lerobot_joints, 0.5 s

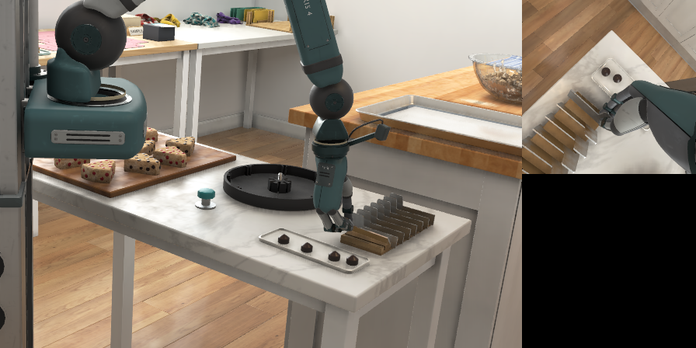R joints 8 39 119 16 129, 521 -51 45, 52 40 -76, -53 -55 -65, 0, tips 16 40 123, 24 55 125, 7 53 124. Torso joints 670. Base. Camera 56 -1306 534, 22 93 -30, 98 -21 8
{"j1.pos": 8.4, "j2.pos": 39.3, "j3.pos": 119.2, "j4.pos": 16.1, "j5.pos": 129.2, "grip.pos": 0, "thumb_x.pos": 16.0, "thumb_y.pos": 40.2, "thumb_z.pos": 123.4, "index_x.pos": 24.0, "index_y.pos": 54.6, "index_z.pos": 124.9, "middle_x.pos": 6.7, "middle_y.pos": 53.3, "middle_z.pos": 124.4, "t1.pos": 669.6, "forward.pos": 0.0, "left.pos": 0.0, "turn_left.pos": 0.0}

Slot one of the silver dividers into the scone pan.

{"j1.pos": 8.8, "j2.pos": 35.3, "j3.pos": 116.8, "j4.pos": 27.4, "j5.pos": 125.9, "grip.pos": 0, "thumb_x.pos": 17.0, "thumb_y.pos": 56.2, "thumb_z.pos": 117.4, "index_x.pos": 22.0, "index_y.pos": 45.6, "index_z.pos": 121.8, "middle_x.pos": 5.7, "middle_y.pos": 46.3, "middle_z.pos": 121.4, "t1.pos": 669.6, "forward.pos": 0.2, "left.pos": 0.0, "turn_left.pos": 0.0}
